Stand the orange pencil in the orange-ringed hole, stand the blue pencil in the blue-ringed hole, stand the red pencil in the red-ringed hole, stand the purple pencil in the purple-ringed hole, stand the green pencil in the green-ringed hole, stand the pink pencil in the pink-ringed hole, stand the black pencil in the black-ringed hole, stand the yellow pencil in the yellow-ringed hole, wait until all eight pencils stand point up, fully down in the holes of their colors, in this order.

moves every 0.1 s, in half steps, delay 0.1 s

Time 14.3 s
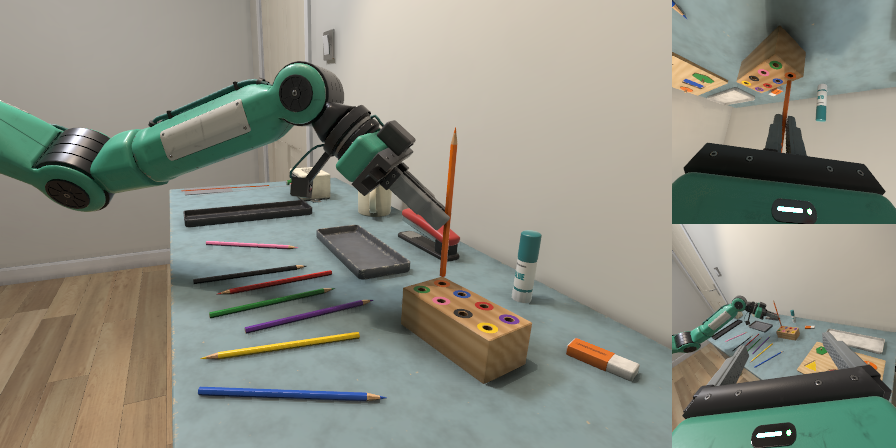C518 R493491253545522587588507453110e418556214 L535541367572563472537499593007e408532405

L496508501
L496506501
hold
L498502501
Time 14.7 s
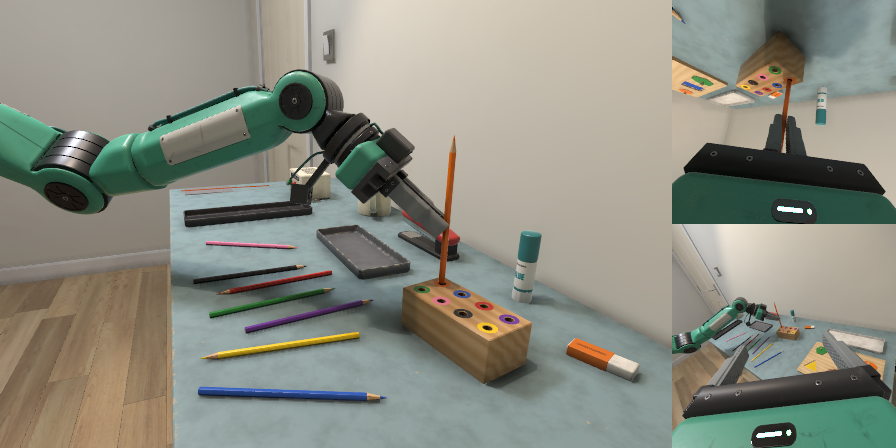C518 R493491253545522587588507453110e418556214 L535543367572563472537499593007e408533405

hold
L498500501
L498502501
L498504501
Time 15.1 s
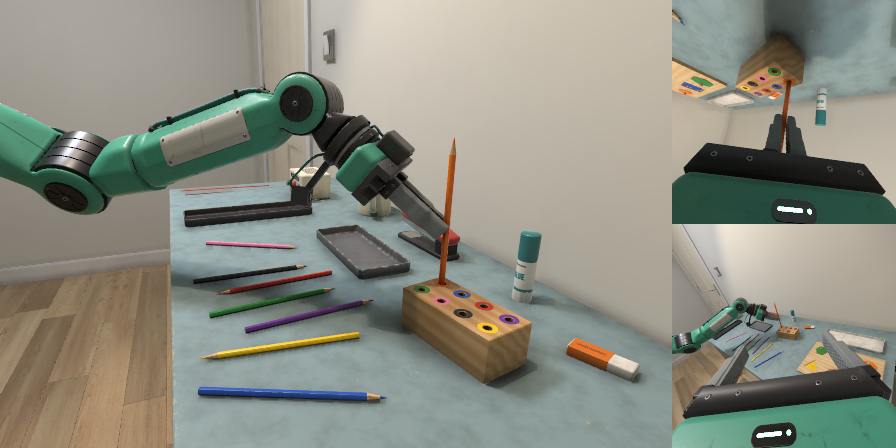C518 R493491253545522587588507453110e418556214 L535543367572563472537499593007e408533405

L498504499
hold
hold
hold
L496504501
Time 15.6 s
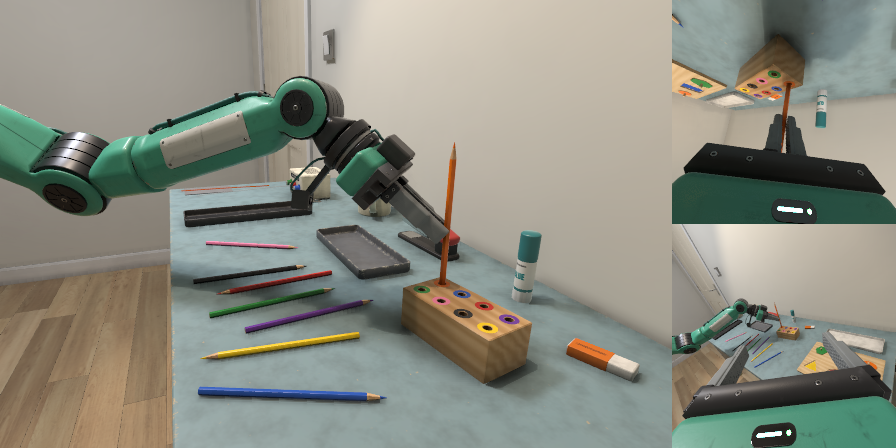C518 R493491253545522587588507453110e418556214 L535544367572563472537499593007e408534404

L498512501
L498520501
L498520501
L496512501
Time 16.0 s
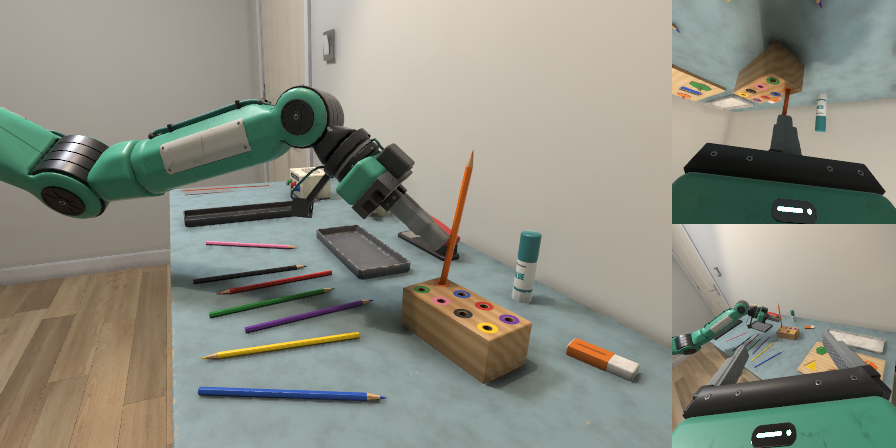C518 R493491253545522587588507453110e418556214 L535548367572563472537499593000e407535404

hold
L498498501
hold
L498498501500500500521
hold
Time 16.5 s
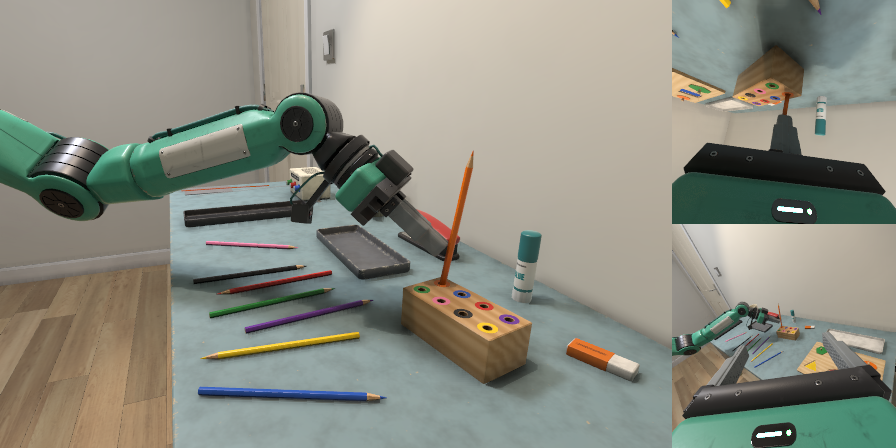C518 R493491253545522587588507453110e418556214 L535549367572563472537499593000e407535404

hold
hold
hold
L500494500501500502500
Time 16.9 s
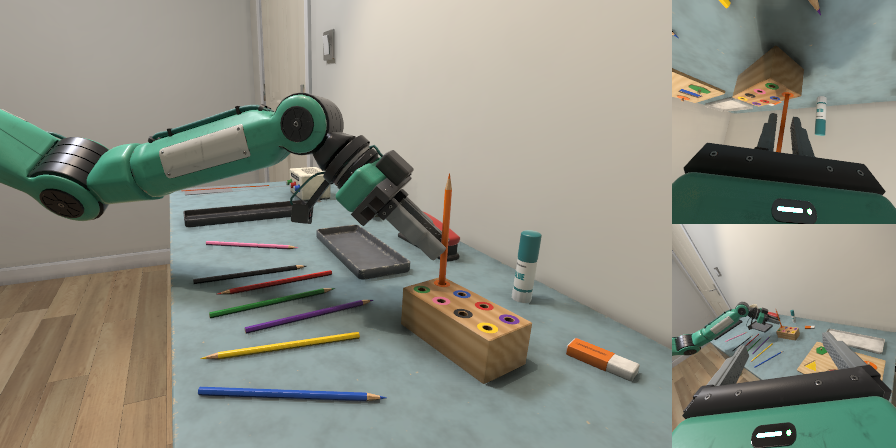C518 R493491253545522587588507453110e418556214 L535549367572564472537499593021e407535404

L502492499502500507500
L507490496506500510500
L509490496507500512500
L507488496505500512500
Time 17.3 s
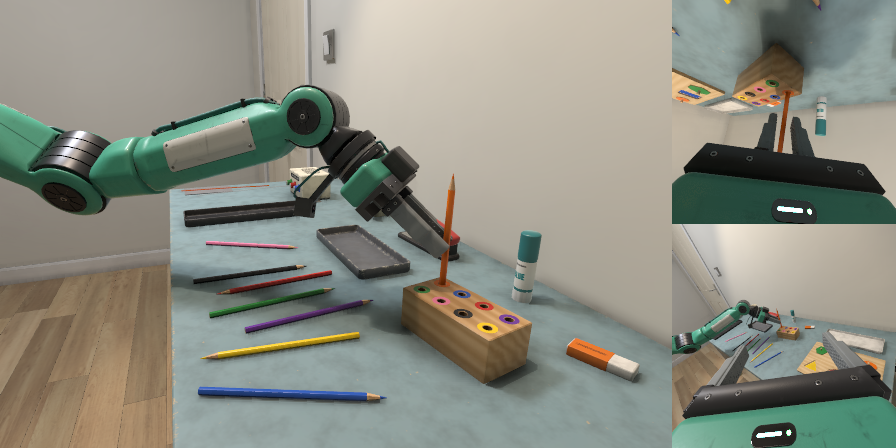C518 R493491253545522587588507453110e418556214 L536548367569567473537499593021e409532403

L504490499504500509500
L500494500503500505500
hold
L498496501
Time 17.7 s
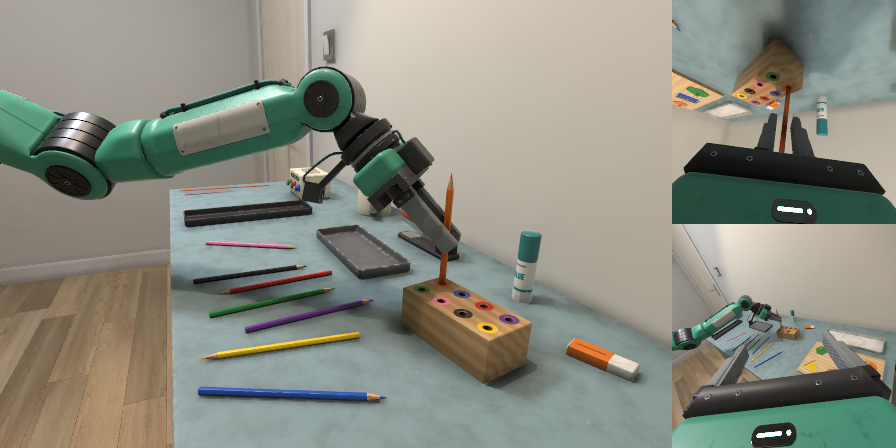C518 R493491253545522587588507453110e418556214 L537547366564572475537499593021e413526400

hold
hold
L484498504
L469498508504502499500
